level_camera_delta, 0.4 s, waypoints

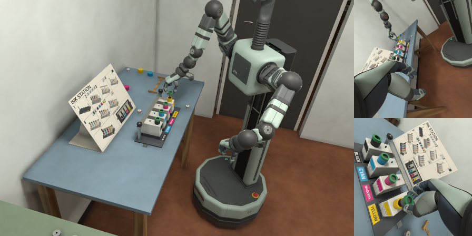R 24 890 1450, 0 100 0, -99 0 -17, 21, tips 13 21 104, 20 55 105, 5 55 105, -8 35 49. L 267 853 905, 0 100 0, 41 0 -91, 39, tips 13 -14 105, 20 -65 105, 5 -65 105, -8 -34 56. Base. Camera 1864, 4 59 80, 100 -7 0

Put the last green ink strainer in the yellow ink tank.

R499501501500500500485t501511498i499495499m500495498r500501498 L500500500500500500499t500500500i500500500m500500500r500500500 B500500500
